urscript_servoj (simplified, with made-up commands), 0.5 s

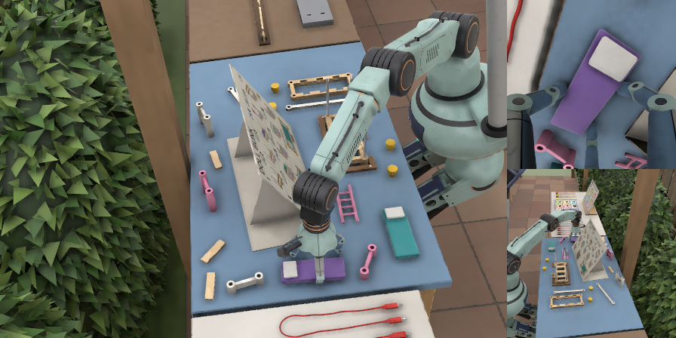R joints -51 60 42 -9 71 146, 416 534 17, 0 0 -100, -6 -100 -1, 77, tips 0 -46 146, 41 24 147, -40 24 146. Torso joints 150. Base. Camera 520 1328 1164, 1 -70 -71, -99 8 -10
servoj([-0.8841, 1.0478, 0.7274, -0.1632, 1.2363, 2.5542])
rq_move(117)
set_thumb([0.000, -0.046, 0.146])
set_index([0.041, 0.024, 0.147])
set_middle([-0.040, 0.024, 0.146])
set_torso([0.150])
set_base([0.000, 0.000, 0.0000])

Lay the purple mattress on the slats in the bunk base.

rq_move(156)
set_thumb([0.000, -0.035, 0.145])
set_index([0.029, 0.017, 0.145])
set_middle([-0.028, 0.016, 0.145])
